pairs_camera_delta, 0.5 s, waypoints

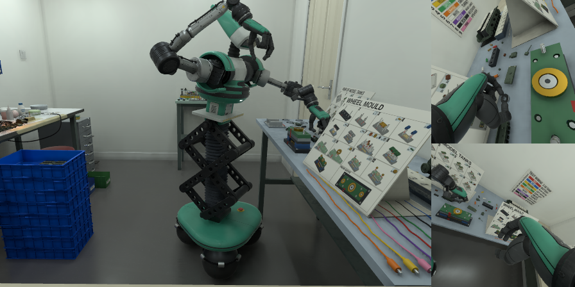R 168 -332 1088, -1 97 26, 97 7 -23, 24, tips 15 27 125, 23 66 126, 6 67 125, -10 40 66, -21 39 59. L 490 -46 1370, -1 97 26, -54 -22 81, 9, tips 18 -29 107, 18 -62 108, 7 -44 64, -10 -41 58, -22 -41 52. Base. Camera 1164, 2 -97 -26

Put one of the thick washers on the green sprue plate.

R: position x=+0 y=+0 z=+0 grip=-1 thumb thumb_x=+0 thumb_y=+0 thumb_z=+0 index index_x=+0 index_y=+0 index_z=+0 middle middle_x=+0 middle_y=-1 middle_z=+0 ring ring_x=+0 ring_y=+0 ring_z=+0 little little_x=+0 little_y=+0 little_z=+0 | L: position x=-68 y=-81 z=+10 rotation rx=+0.3 ry=-9.1 rz=-2.2 grip=-4 thumb thumb_x=+0 thumb_y=-2 thumb_z=-2 index index_x=+1 index_y=+4 index_z=-2 middle middle_x=+0 middle_y=-1 middle_z=+0 ring ring_x=-1 ring_y=+0 ring_z=+0 little little_x=+0 little_y=+0 little_z=+0 | base forward=+0 left=+0 turn_left=+0.0
